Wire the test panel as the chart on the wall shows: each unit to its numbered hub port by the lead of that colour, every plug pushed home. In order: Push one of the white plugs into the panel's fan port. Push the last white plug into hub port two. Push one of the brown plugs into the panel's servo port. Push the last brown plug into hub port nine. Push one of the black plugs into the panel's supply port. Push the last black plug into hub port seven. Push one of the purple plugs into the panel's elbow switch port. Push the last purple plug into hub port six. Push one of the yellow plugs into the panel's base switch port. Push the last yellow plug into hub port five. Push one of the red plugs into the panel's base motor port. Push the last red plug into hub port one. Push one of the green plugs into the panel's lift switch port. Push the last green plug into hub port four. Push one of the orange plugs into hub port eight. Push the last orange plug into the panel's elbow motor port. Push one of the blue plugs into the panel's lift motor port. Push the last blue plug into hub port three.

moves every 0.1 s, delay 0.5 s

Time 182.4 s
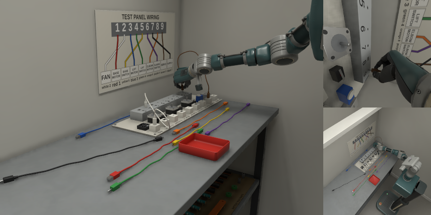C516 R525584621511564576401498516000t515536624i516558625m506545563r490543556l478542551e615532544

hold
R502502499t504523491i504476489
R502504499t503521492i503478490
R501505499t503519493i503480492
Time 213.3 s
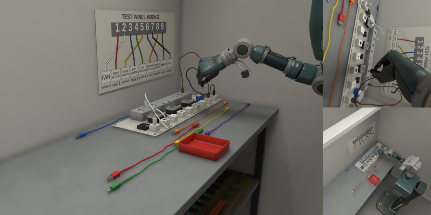C516 R536566573479568570404500471001t514534624i517555626m506545563r490543556l478542551e641557520

R491531536
R495527528
R498522517
R499516508t507528488
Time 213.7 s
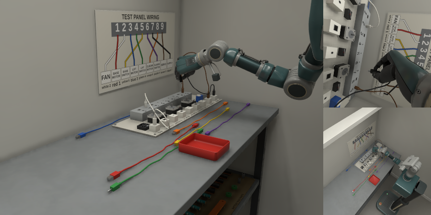C516 R518569589483559579402500479001t514534624i517555626m506545562r490543556l478542551e621557522

R500508502t507525489i504477489
Rt506517494i502485494
Rt505514495i501489496
R501500499
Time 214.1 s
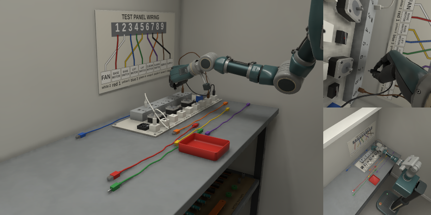C516 R515580602483559579402499479001t514534624i517555626m506545562r490543556l478542551e615553526

Rt502515495
Rt501514496
R500499498
hold
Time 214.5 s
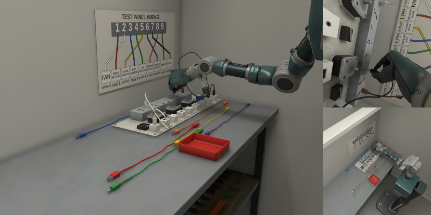C516 R515582603483559579402499479002t517534624i516555626m506545562r490543556l478542551e615553526

hold
R498500497
R496501496500500501500t500514495i502487495
hold
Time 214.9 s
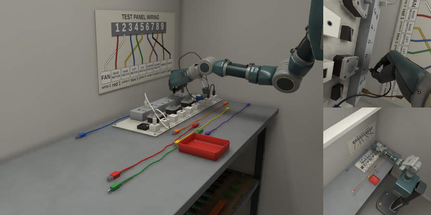C516 R515582603483559579402499479002t518534624i516556626m506545562r490543556l478542551e615553526

hold
hold
hold
hold
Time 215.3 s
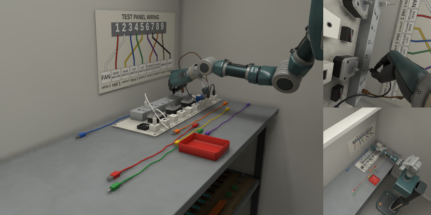C516 R514583603482559579402499479002t518534625i516556626m506545562r490543556l478542551e614553526

R501499498
R502498497t499514495
hold
hold
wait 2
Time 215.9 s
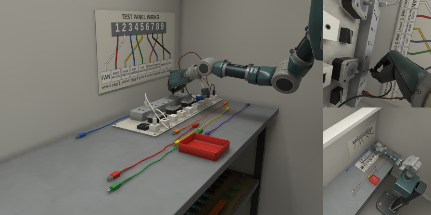C516 R514583603482559579402499479002t517534624i516556626m506545562r490543556l478542551e614554526

hold
R499501499499500503500
R499502500499501505500
R500502500499501504500
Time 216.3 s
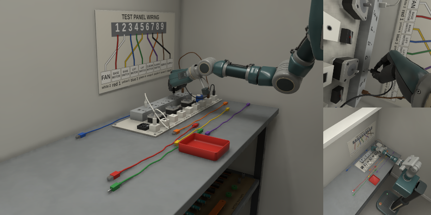C516 R514583602482559579402499479002t515534624i516556626m506545562r490543556l478542551e615554526

R500502498
R501504498t503514496
R501506498
hold
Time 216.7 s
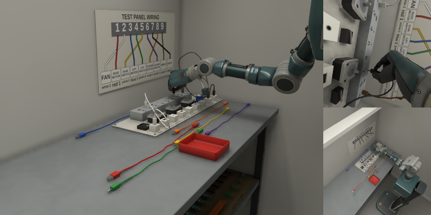C516 R514583603481559578402496479002t515534624i516556626m506545562r490543556l478542551e615554525

Rt504516494i503484494
Rt504519493i503481492
Rt505522492i504478491
Rt506525490i505475488
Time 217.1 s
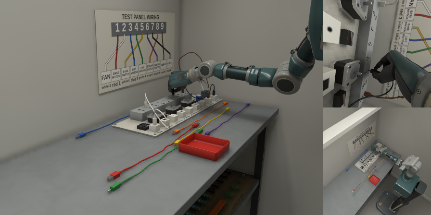C516 R514585603480559578402493480001t514534624i516556626m506545562r490543556l478542551e615554525

R501501499t506527488i505472486
R501498499
R501497499t506527488
R501496499
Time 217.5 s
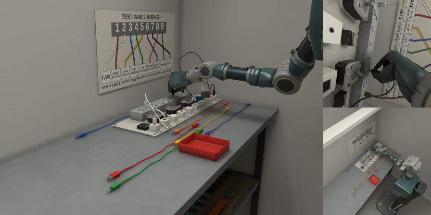C516 R514585602480559578402493480001t514535624i516556626m506545562r490543556l478542551e615554525

Rt505520493i502479491
Rt505512496i501487495
Ri500486495
hold
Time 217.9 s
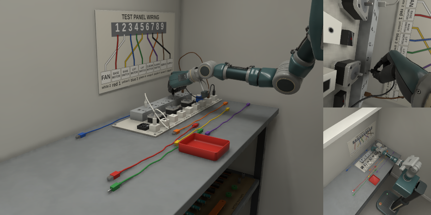C516 R514585603480559578402493480000t514536624i517556626m506545562r490543556l478542551e615554525

Ri501487495
hold
hold
hold
